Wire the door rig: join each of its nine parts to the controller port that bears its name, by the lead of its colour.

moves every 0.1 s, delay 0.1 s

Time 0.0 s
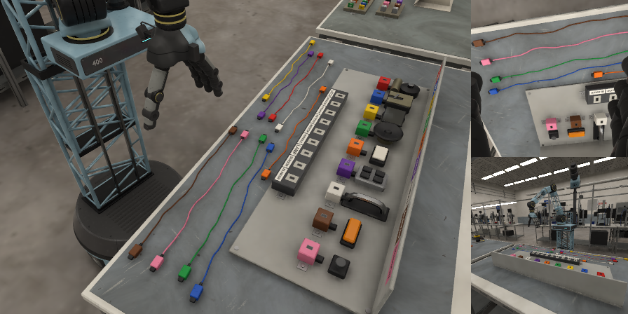C544 R468614416500600500564500577152t500408676i530590678m500590678r470590678e404483490

hold
Ri500503499r500503499
Ri500513494r500513494
Ri500521490r500521490
Ri500528482r500528482
Ri500521485r500521485
Ri500512490r500512490
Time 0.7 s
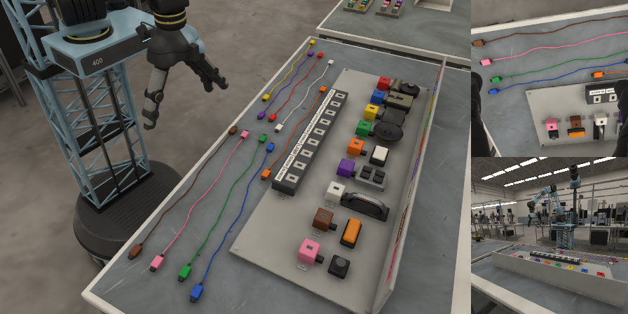C544 R468614416500600500564500577152t500408676i530611668m500590678r470611668e404483490

hold
Ri500508494r500508494
Ri500507494r500507494
Ri500505496r500505496 B500500502
Ri500503497r500503497 B500500508
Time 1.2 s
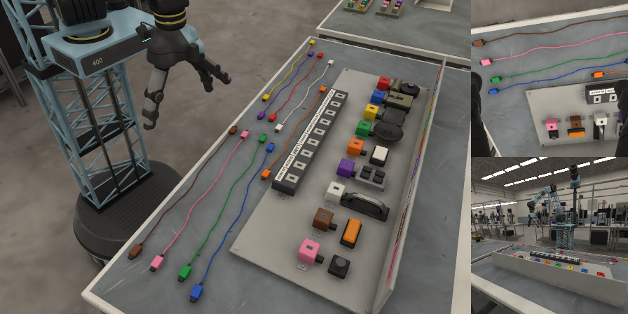C544 R468614416500600500564500577152t500407676i530623659m500590678r470623659e404483490

B500500516
Ri500502498r500502498 B500500525
R501500501 B500500532
Ri500504496r500504496 B500500540
B500500547
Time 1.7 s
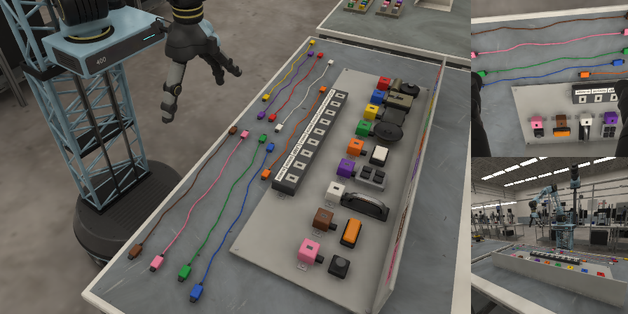C544 R478614424500600500558500582152t500407676i530622659m500590678r470622659e407483492

B500500554
R500500501 B500500560
Ri500504496r500504496 B500500566
R501500501 B500500571
B500500575
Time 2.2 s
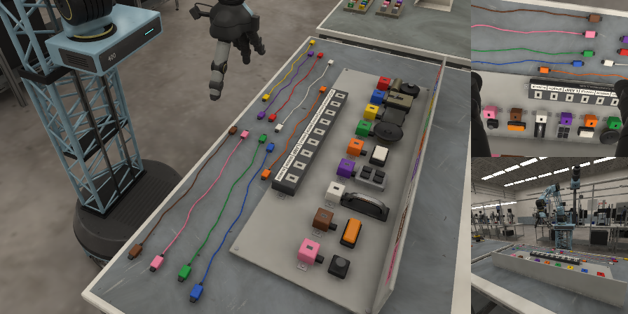C544 R499615450500600500540500592152t500407676i530622660m500590678r470622660e415483501

B500500578
B500500580
B500500582
B500500583
B500500583
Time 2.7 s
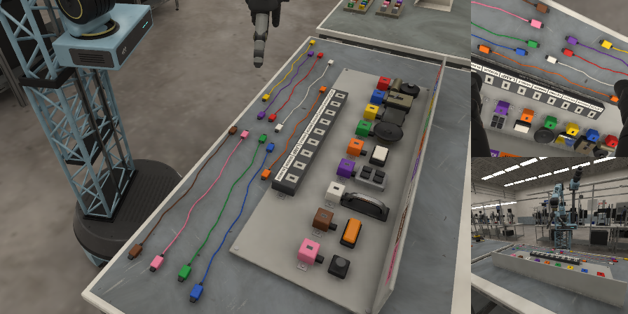C544 R519615491500600500512500599152t500407676i530622660m500590678r470622660e424484517

B500500582
B500500581
B500500578
B500500575
B500500570
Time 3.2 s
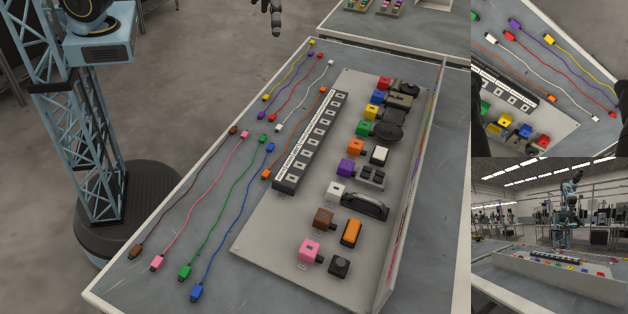C544 R526615536500600500483500599152t500407676i530622660m500590678r470622660e428484534

B500500566
B500500560
B500500554
R500499499 B500500547
B500500541
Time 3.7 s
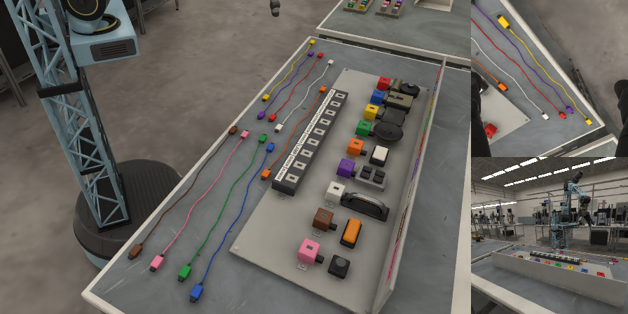C544 R523615571500600500462500593152t500407676i530622660m500590678r470622660e427484548

R500500499 B500500533
R500500499 B500500525
B500500516
R500500498 B500500508
B504500502
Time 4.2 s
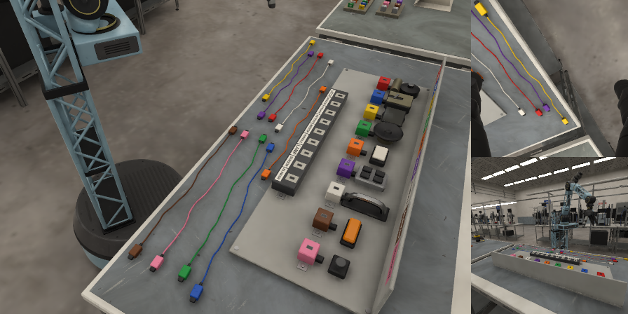C544 R519614586500600500454500589152t500407676i530622660m500590678r470622660e426483555

B514500500
B528500500
B541500500
B552500500
B559500500
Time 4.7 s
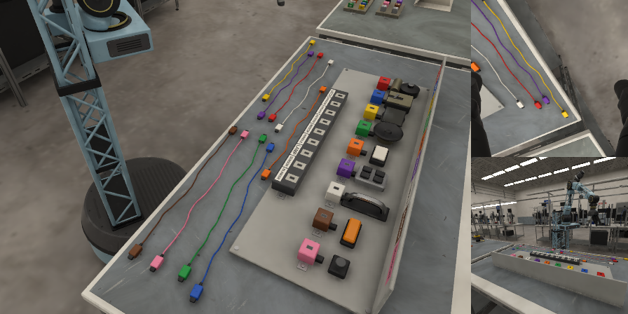C544 R530614591500600500454500589152t500407676i530622660m500590678r470622660e434483559

B565500500
B567500500
R501500500 B567500500
B563500500
B557500500
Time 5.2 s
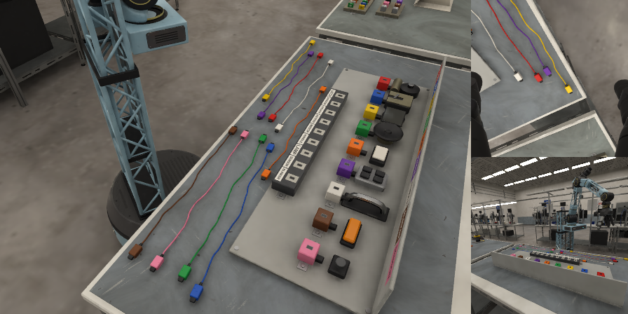C544 R560615607500600500454500589152t500407676i530622660m500590678r470622660e463483575

B547500500
B536500500
B522500500
B509500499
B501500493
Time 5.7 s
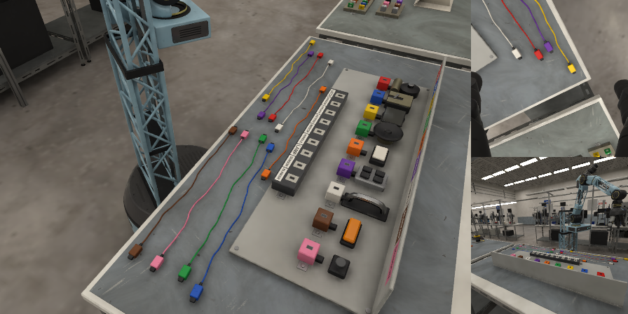C544 R577615616499600500454500589152t500407676i530622660m500590678r470622660e483484585

B500500483
B500500470
R502501499 B500500458
R500500498 B500500447
B500500439
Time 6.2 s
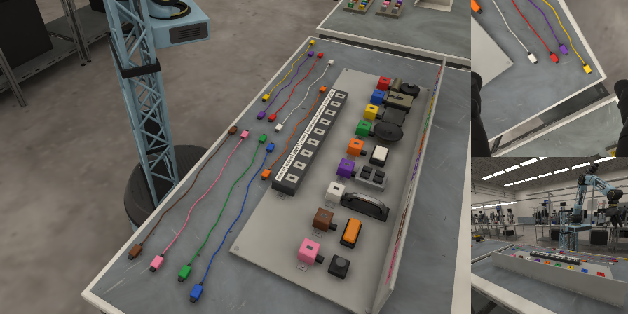C544 R580615604500600500460500592152t500407676i530622660m500590678r470622660e484484580

R500500499 B500500432
B500500427
B500500423
R500500499 B499500422
B500500424
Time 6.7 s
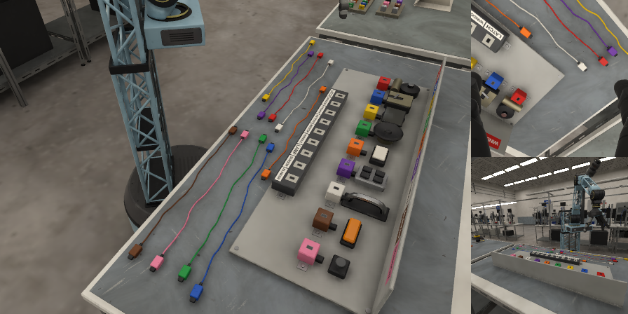C544 R583614560500600500487500599152t500407676i530622660m500590678r470622660e485483565

B500500427
B500500432
R500500501 B500500439
B500500449
B500500459
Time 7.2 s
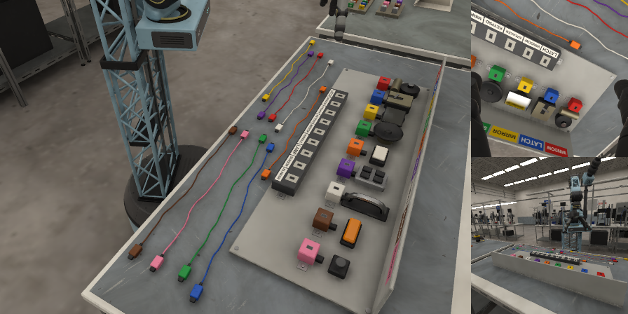C544 R577614525500600500509500600152t500407676i530622660m500590678r470622660e483483550

R501500501 B500500470
B500500482
R501500502
hold
hold
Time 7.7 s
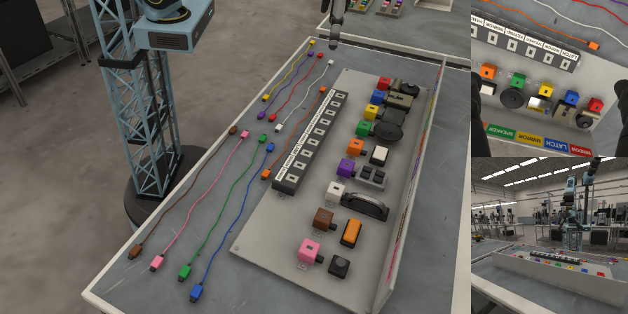C544 R573614511500600501518499598152t500407676i530622660m500590678r470622660e481484544

hold
hold
R492503497500501500500t500503500i500503497m500498500r500503497
R482508493500502500500t500506500m500494500
R467514486502508499500t500509500m500491500
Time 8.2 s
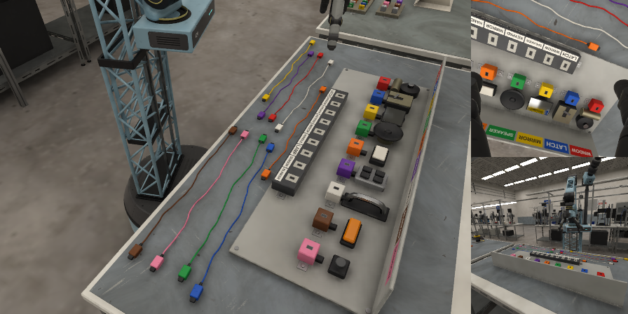C544 R572615511500600500519500598152t500408676i530622660m500590678r470622660e480483545

R457518482503515499500t500510500m500490500
R453519481504522498500t500510499m500489499
R455519481505527499500t500509499m500489499
R458518482506530499500t500507500m500489500
R459518481507530500500t500506500m500490500
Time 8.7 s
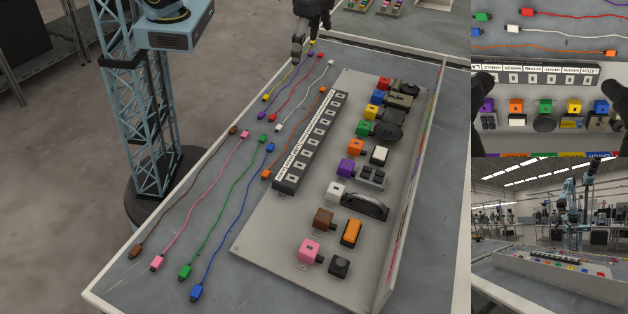C544 R550625501503600506551493586126t500423676i530621660m500572678r470621660e472481544

R458518482507530500500t500506500m500489500
R458518482507529501500t500507500m500489500
R459519483508529501500t500508500m500488500
R460519483508529502500t500508499m500488500
R460521482508529503500t500509500m500488500
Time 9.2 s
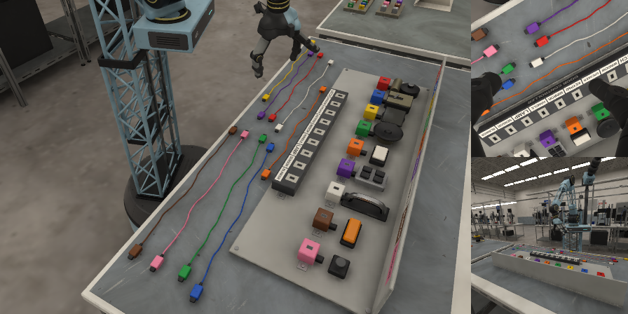C544 R529634493509598516587484546101t500432676i530621660m500556678r470621660e468481539

R461523483508529503500t500509500m500488500
R462527484509529504500t500509500m500488500
R464530484509529505500t500509500m500488500
R467532485509529505500t500510500m500488500
R470535487509528505500t500510500m500488500
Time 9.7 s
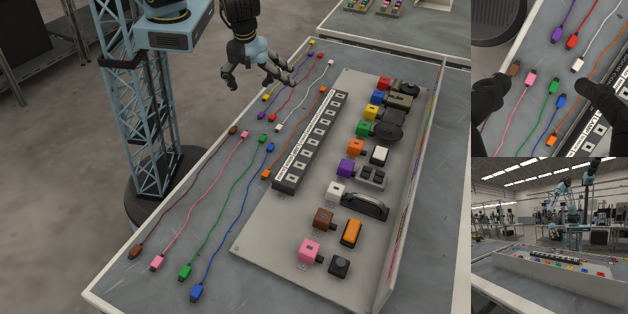C544 R509647484514596526599488493072t500444676i530621660m500539678r470621660e470485526

R471541488509527505500t500510500m500489500
R473546488509524505500t500511500m500495500
R476546489506517504500t500512500m500496500
R481542492503509503500t500512500
R487531496t500512500
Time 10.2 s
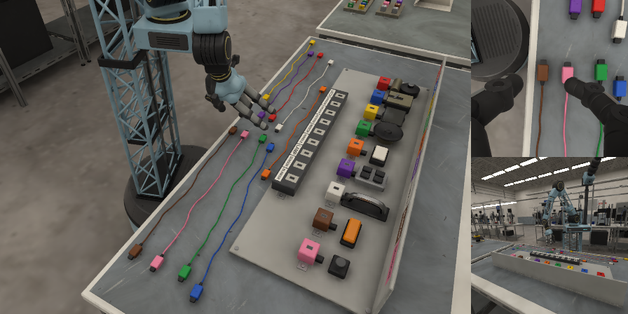C544 R496669478518593533589499454046t500458676i530621660m500528678r470621660e475497503

R492520497500501501500
R496509498t500509497i500502498m500485495r500502498
R499503500499500500500t500502500i500504497m500499500r500504497
Rt500503500m500502501
Rt500508498i500503497m500494498r500503497
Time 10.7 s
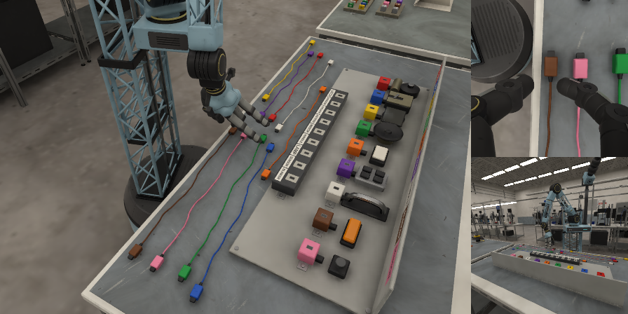C544 R493677477518593533588500452027t500469675i530622660m500520676r470622660e476504494

R500500500t500500501i500502498m500504501r500502498
R503506503500499500500t500501500m500501500
R506512506501498501500m500507502
R507517507501497501500e513513491
R505519505e511514489
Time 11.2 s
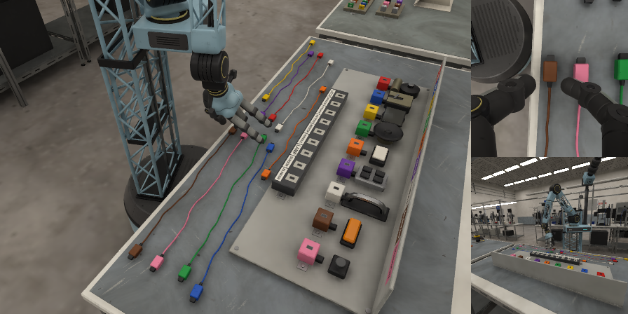C544 R494680479516593534589501454029t500472675i530624657m500524678r470624657e478506493

R502518503
R501514501
R500510501
R500506501
hold
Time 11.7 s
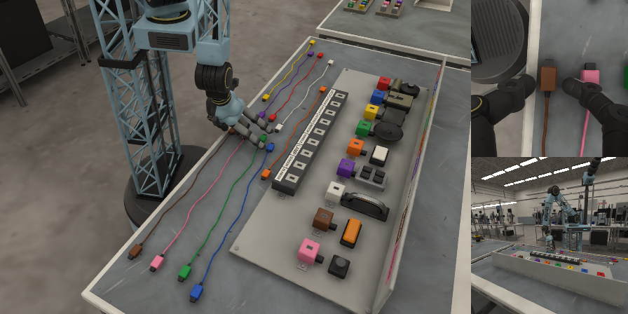C544 R496687480516593534589501455030t500472675i530624657m500525678r470624657e481511488

Rt500500501
R500502500m500502501
hold
hold
Rm500502501
R500501500
Rt500499501
Rm500503501
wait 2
